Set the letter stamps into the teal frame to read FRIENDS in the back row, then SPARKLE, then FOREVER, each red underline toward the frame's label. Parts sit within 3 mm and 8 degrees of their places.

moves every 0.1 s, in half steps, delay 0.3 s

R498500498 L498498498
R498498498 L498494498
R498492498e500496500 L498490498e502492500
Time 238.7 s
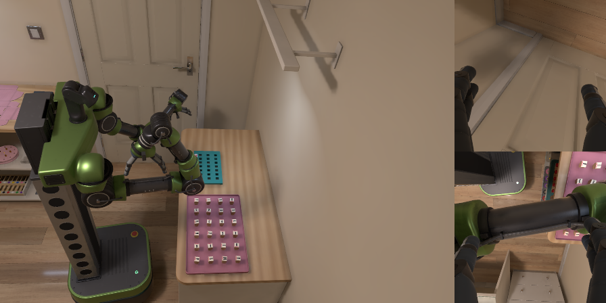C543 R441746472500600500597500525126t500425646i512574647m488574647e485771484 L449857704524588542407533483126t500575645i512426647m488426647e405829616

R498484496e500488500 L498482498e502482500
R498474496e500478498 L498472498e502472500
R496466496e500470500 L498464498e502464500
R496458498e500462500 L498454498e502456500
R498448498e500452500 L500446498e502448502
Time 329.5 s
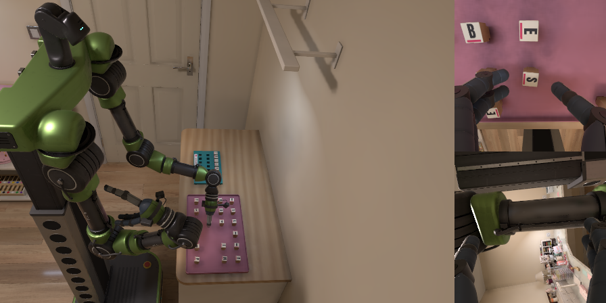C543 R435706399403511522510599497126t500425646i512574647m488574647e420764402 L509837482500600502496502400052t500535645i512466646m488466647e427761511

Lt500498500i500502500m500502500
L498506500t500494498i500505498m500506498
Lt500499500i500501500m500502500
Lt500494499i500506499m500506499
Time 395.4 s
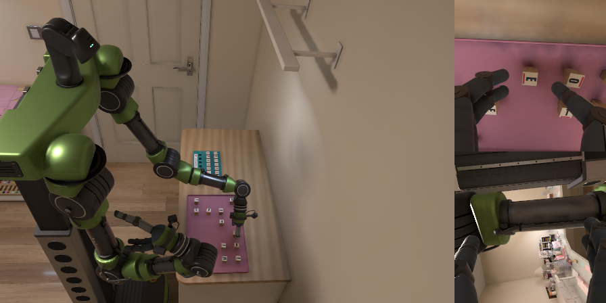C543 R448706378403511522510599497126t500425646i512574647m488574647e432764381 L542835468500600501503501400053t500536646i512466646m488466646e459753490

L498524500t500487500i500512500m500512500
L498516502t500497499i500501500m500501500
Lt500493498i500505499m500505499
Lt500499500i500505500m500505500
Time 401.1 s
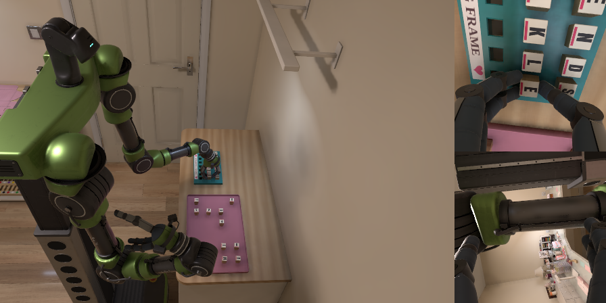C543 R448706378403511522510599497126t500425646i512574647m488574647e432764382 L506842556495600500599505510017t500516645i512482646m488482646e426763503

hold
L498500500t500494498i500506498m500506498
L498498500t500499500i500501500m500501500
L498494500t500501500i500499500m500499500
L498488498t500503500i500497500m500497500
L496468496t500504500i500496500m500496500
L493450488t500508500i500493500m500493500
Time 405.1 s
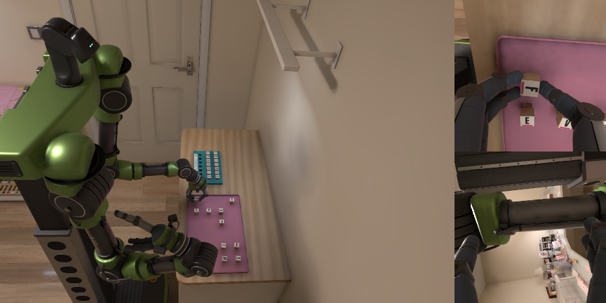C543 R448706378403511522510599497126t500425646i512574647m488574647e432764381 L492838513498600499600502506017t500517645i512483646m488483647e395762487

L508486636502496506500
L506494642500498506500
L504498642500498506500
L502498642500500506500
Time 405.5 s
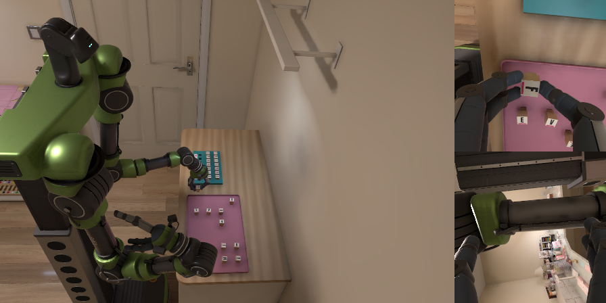C543 R448706378403511522510599497126t500425646i512574647m488574647e432764381 L493829527498600501600502508017t500517645i512483646m488483647e400763486

L498498642
L498498642498502504500
L494498643
L494498643
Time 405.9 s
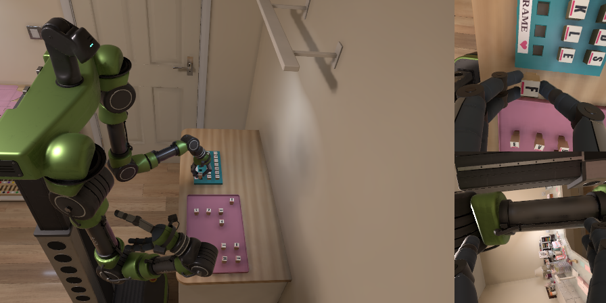C543 R448706378403511522510599497126t500425646i512574647m488574647e432764381 L494829550495600500599505510017t500517645i512483646m488483647e413764493

L490498643498500498500
L488500639
L484510637500500496500
L483526627502502496500
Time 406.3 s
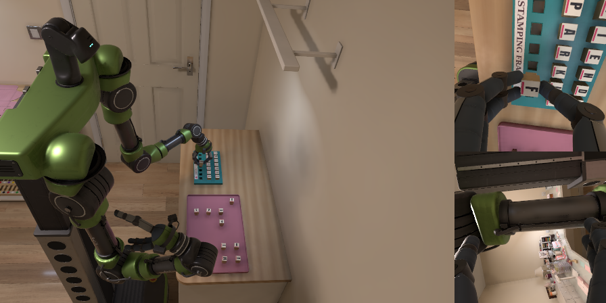C543 R448706378403511522510599497126t500425646i512574647m488574647e432764381 L494829573493600499599507509017t500517645i512483646m488483647e425763506

L485540591502500496500
L489548553
L493536520502500498500
L496520506
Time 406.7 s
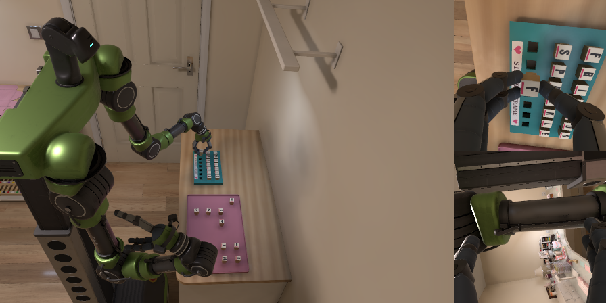C543 R448706378403511522510599497126t500425646i512574647m488574647e432764382 L492831595495600498600505508017t500517645i512483646m488483647e432758522

hold
hold
hold
hold
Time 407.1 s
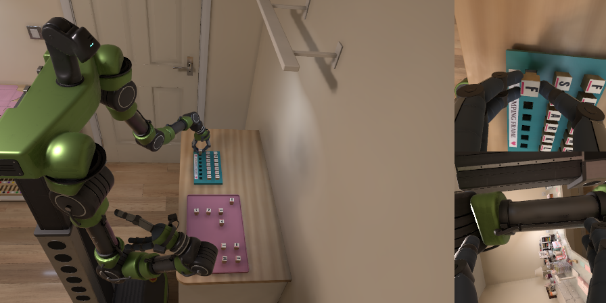C543 R448706379403511522510599497126t500425646i512574647m488574647e432764382 L491837602496600498600504508017t500517645i512483646m488483647e435755529

hold
hold
L500496496
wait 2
L498498496
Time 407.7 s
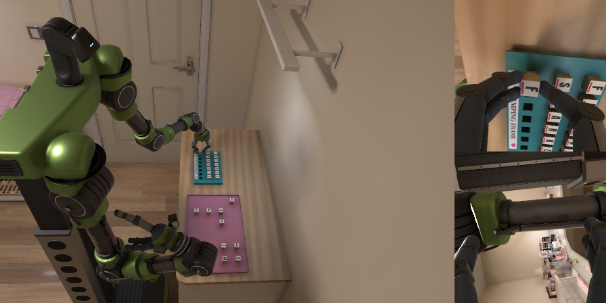C543 R448706378403511522510599497126t500425646i512574647m488574647e432764382 L491838602496600499600504508017t500517645i512483646m488483647e435755529

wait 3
L498500498
L498502500502498498500
L496506500502496498500
L496510498
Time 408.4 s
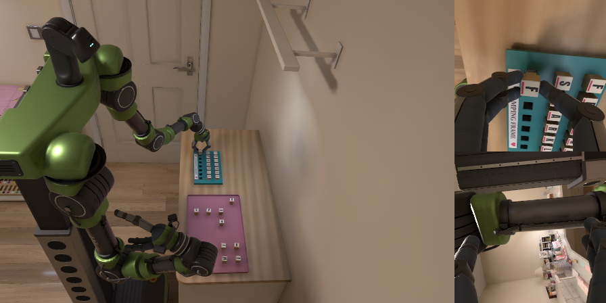C543 R448706378403511522510599497126t500425646i512574647m488574647e432764382 L491838601496600499600504508017t500517645i512483646m488483647e435755529

L498512498
L498514498
L500512500
L498514498
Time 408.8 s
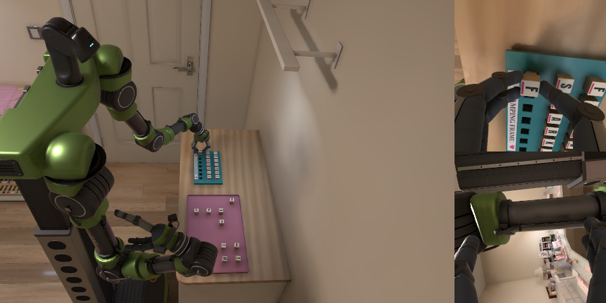C543 R448706378403511522510599497126t500425646i512574647m488574647e432764382 L490839602497600499599503510017t500517645i512483646m488483647e434755529

L498514498
L498512498
L498508498
hold
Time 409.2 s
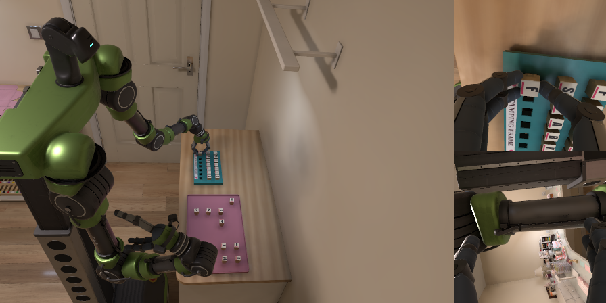C543 R448706378403511522510599497126t500425646i512574647m488574647e432764381 L491841602497600499599503510017t500517645i512483646m488483646e435755530

hold
hold
Lt500490496i500508497m500509497
L498496500t500496499i500503499m500504499
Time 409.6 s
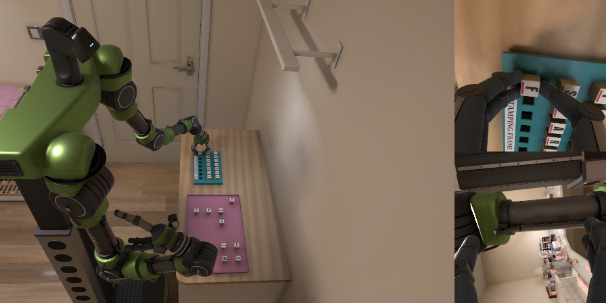C543 R448706378403511522510599497126t500425646i512574647m488574647e432764382 L491843601497600500599503510017t500517645i512483646m488483646e435754530

L498492500t500501500i500499500m500499500
L498486498t500502500i500498500m500498500
L500466496500500498500t500503500i500497500m500497500
L505446490502500494500t500504500i500496500m500496500
L524438471507496484500t500510500i500490500m500490500
L545442449512492471500t500514500i500486500m500485500
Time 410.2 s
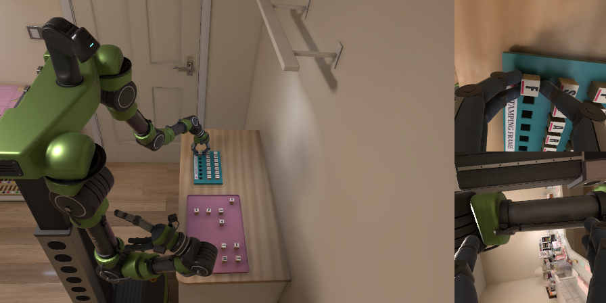C543 R448706378403511522510599497126t500425646i512574647m488574647e432764382 L491842602497600500599503510021t500519645i512481646m488481647e435754530

L560460428514488461500t500512500i500488500
L566476420513482455500
L569490414509478453500
L569496410505476454500m500499500
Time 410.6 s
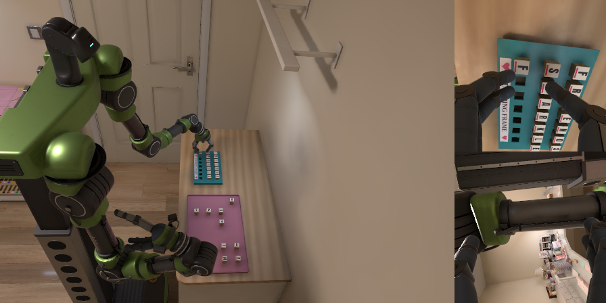C543 R448706378403511522510599497126t500425646i512574647m488574647e432764382 L495833597507600504599493512042t500530645i512471647m488471647e432758523

L571498404501472454500t500501500
L570500398495470456500
L572500388490470459500
L571500382486470461500
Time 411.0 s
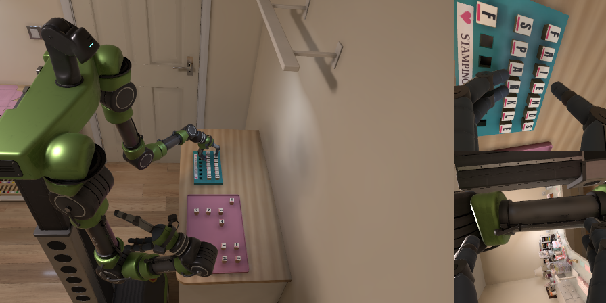C543 R448706378403511522510599497126t500425646i512574647m488574647e432764381 L508831584530595511592468522052t500535645i512466647m488465647e425762508

L571498374480472465500
L567498370476472469500
L562494366474474471500
L560492364472474474500
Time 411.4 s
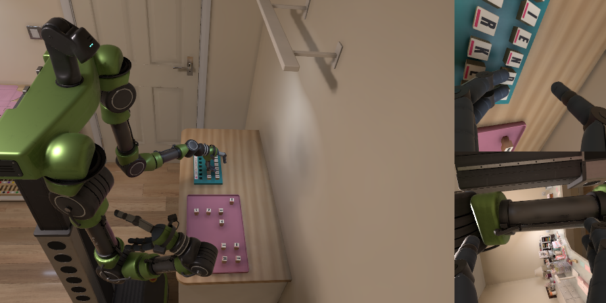C543 R448706378403511522510599497126t500425646i512574647m488574647e432764381 L520831566549586513577450539052t500535645i512466647m488465647e419764498

L556490363473476476500
L552490361471476478500
L548492359469476480500
L544496357467474484500
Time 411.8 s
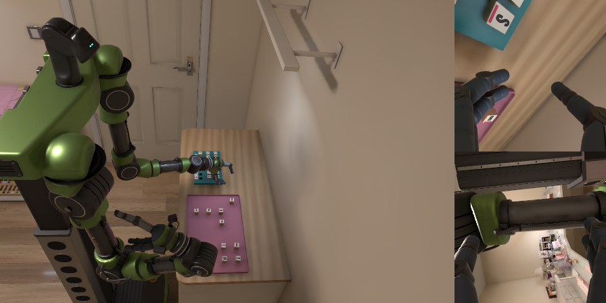C543 R448706378403511522510599497126t500425646i512574647m488574647e432764381 L531831545560579510562446557052t500535645i512466647m488465647e415764494

L540500355467472490500
L534504354466470496500
L526508356466466502500
L520512359466464508500
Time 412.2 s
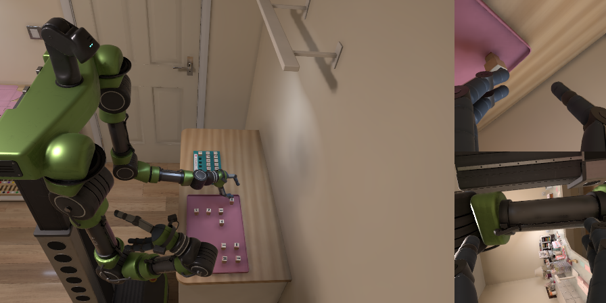C543 R448706378403511522510599497126t500425646i512574647m488574647e432764381 L540829522567574506547451573052t500535645i512466647m488465647e414764494

L514508365467464514500
L510504369469464520500
L507500371472466528500
L503498372474468534500
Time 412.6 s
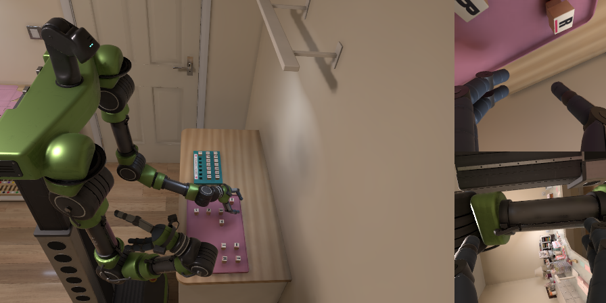C543 R448706378403511522510599497126t500425646i512574647m488574647e432764381 L545831499566575505531466589052t500535645i512466647m488465647e421764493

L499496372476472537500
L495496372476476541500
L491502372478480543500
L487508381483484545500
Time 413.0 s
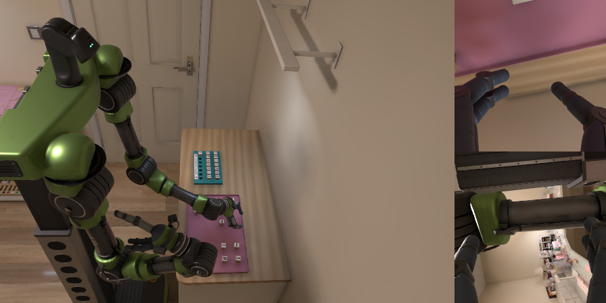C543 R448706378403511522510599497126t500425646i512574647m488574647e432764382 L546831478554584504517484597052t500535645i512466647m488465647e433762487

L488518405486488539500
L490524434492492529500
L492520464
L495512486
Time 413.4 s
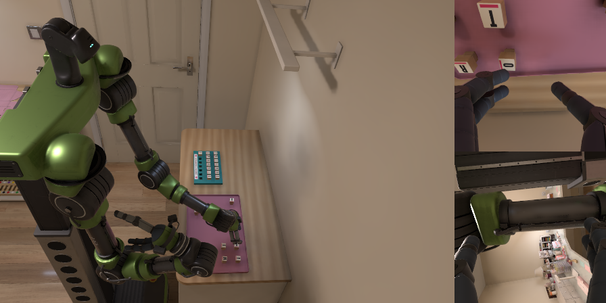C543 R448706378403511522510599497126t500425646i512574647m488574647e432764382 L544833458533594499507498600052t500535645i512466647m488465647e447757478

hold
hold
hold
hold
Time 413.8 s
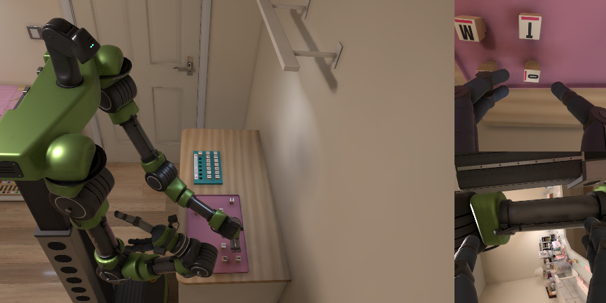C543 R448706378403511522510599497126t500425646i512574647m488574647e432764382 L543836451524597498505501600052t500535645i512466647m488465647e456752472

hold
hold
hold
L498500504
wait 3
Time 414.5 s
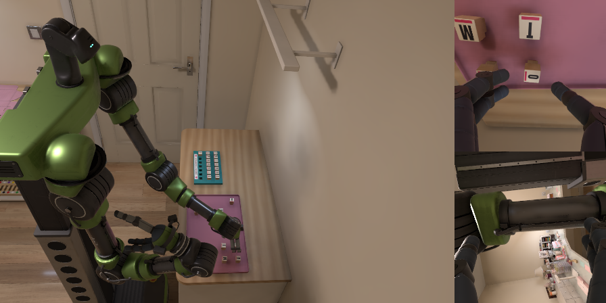C543 R448706378403511522510599497126t500425646i512574647m488574647e432764382 L543836451524597498505501600052t500535645i512466647m488465647e456752472

hold
L496510502498498500500t500492500i500508500m500509500
L496522502t500488500i500512500m500512500
L496530502t500488500i500512500m500512500
L498528502t500488500i500512500m500513500
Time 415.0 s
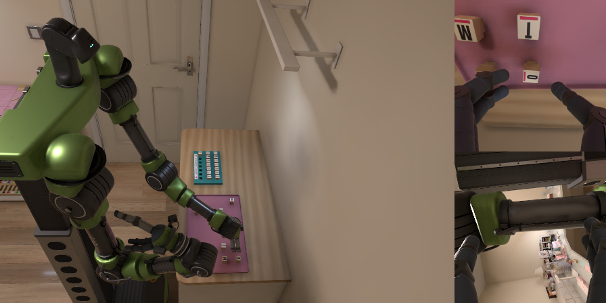C543 R448706378403511522510599497126t500425646i512574647m488574647e432764382 L543836452524597498505501600052t500535645i512466647m488466647e456752472

L498522502t500497500i500502500m500502500
Lt500496499i500504499m500504499
L496506500t500497500i500503500m500504500
Lt500496500i500505500m500505500
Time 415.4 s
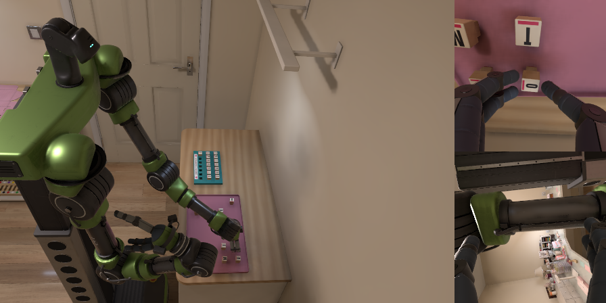C543 R448706378403511522510599497126t500425646i512574647m488574647e432764382 L543841452524597497504502600024t500521645i512480647m488480647e458751471

Lt500496500m500505500
L498498502t500499499i500501499m500502499
L498496502t500494498i500504498m500505498
L498488502t500489496i500508497m500508497
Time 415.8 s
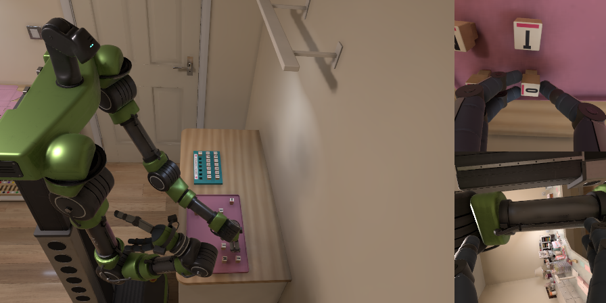C543 R448706378403511522510599497126t500425646i512574647m488574647e432764382 L543842452524597497504502600019t500519646i512482647m488483647e459750471

L498468502t500487495i500509497m500509496
L498446508500502498500i500509497m500510496
L502432530501504488500i500510497
L505430558505508476500
L507448588508512465500
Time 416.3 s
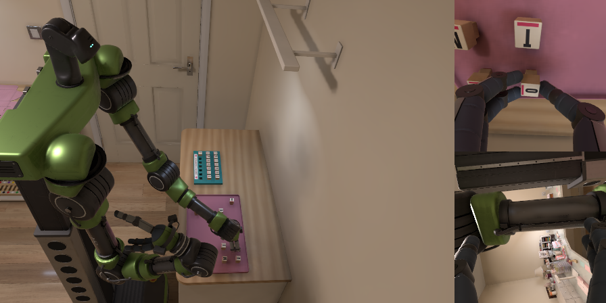C543 R448706378403511522510599497126t500425646i512574647m488574647e432764382 L543841452524597497504502600017t500517645i512483646m488483647e458751471

L508468606512516459500
L507486614514518457500
L505494616516522457500
L501498614518526459500
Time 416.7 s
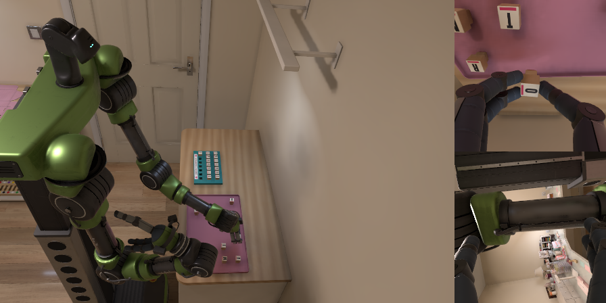C543 R448706378403511522510599497126t500425646i512574647m488574647e432764382 L544831459533594498508500600017t500517644i512483646m488483646e448757478

L496500612520530463500
L492500613522534467500
L491500615522536471500
L485500621525536477500
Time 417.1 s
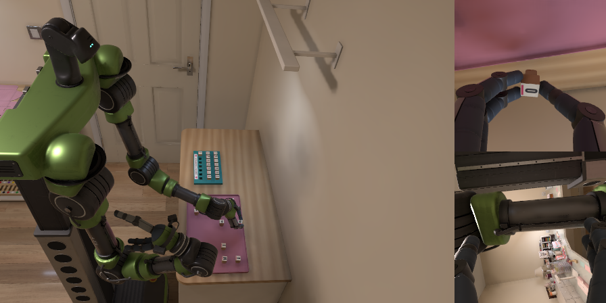C543 R448706378403511522510599497126t500425646i512574647m488574647e432764382 L546829477554584499518489598017t500517644i512483646m488483646e433762487

L479500627527536482500
L474496634529536488500
L468494638532534492500
L462494638532530498500
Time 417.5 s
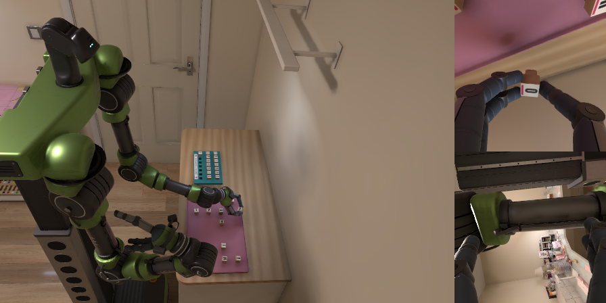C543 R448706378403511522510599497126t500425646i512574647m488574647e432764382 L546828496567574497533473590017t500517644i512483646m488483646e421764493

L456494639532528504500
L450496637531526508500
L446498635529526512500
L442500634529528514500
